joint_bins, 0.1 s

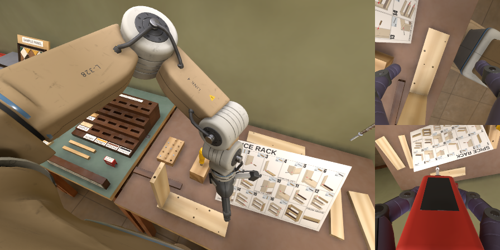R joints 145 6 -121 78 -73 45 74, 448 -149 653, 25 0 -97, 10 99 3, 34, tips 0 -25 145, 0 26 146. L joints 95 2 -124 104 -47 -6 -141, 317 52 272, 3 -16 -99, -86 -50 6, 100, tips 0 59 146, 0 -58 147. Torso joints 741. Base. Camera 84 40 829, 57 35 -74, 52 -86 0

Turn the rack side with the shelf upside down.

128 128 128 128 128 128 128 41 128 128 128 128 128 128 127 122 125 122 131 130 111 201 128 128 128 128 128 128 128 128 128 128
